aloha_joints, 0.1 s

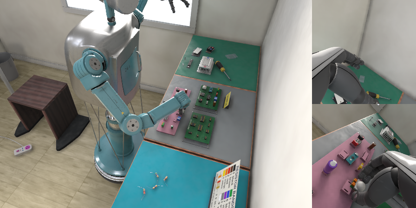R joints 44 15 -57 87 63 -67 -40, 423 27 10, 1 3 -100, 1 100 3, 30, tips 15 24 124, 24 69 125, 6 70 125. L joints -28 40 101 143 85 -89 76, 263 478 398, 73 -38 -57, -49 -87 -5, 96, tips 15 12 123, 21 -106 124, 4 -106 125. Torso joints 330. Base. Camera 594 -904 1020, -23 66 -72, 94 33 0
[-0.485, 0.705, 1.757, 2.504, 1.485, -1.555, 1.322, 1.00, 0.015, 0.012, 0.123, 0.021, -0.106, 0.124, 0.004, -0.106, 0.125, 0.770, 0.260, -0.990, 1.521, 1.093, -1.161, -0.697, 0.31, 0.015, 0.024, 0.124, 0.024, 0.069, 0.125, 0.006, 0.070, 0.125, 0.330, 0.000, 0.000, 0.000]

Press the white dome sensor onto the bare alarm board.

[-0.485, 0.705, 1.757, 2.504, 1.485, -1.555, 1.322, 1.00, 0.015, 0.012, 0.123, 0.021, -0.106, 0.124, 0.004, -0.106, 0.125, 0.771, 0.260, -0.989, 1.521, 1.093, -1.161, -0.697, 0.25, 0.015, 0.028, 0.124, 0.024, 0.065, 0.125, 0.006, 0.066, 0.125, 0.330, 0.000, 0.000, 0.000]
